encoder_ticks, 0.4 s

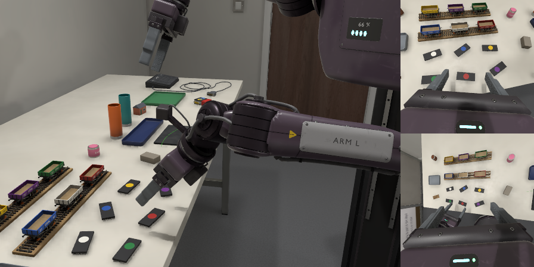R joints 51 116 -33 140 -71 9 0, 364 -391 302, 42 -6 -91, -72 -62 -30, 110. L joints 34 -10 -53 71 -45 -46 -145, 454 -275 78, 21 -61 -76, -95 -32 0, 87. Torso joints 754. Camera 864 256 446, -66 -66 -35, -71 71 0
2628,3373,1673,3643,1240,2151,2051,110,2436,1931,1446,2857,1538,1519,394,87,754

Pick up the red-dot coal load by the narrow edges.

2629,3374,1674,3643,1240,2153,2050,110,2462,1935,1399,2817,1565,1563,409,87,753
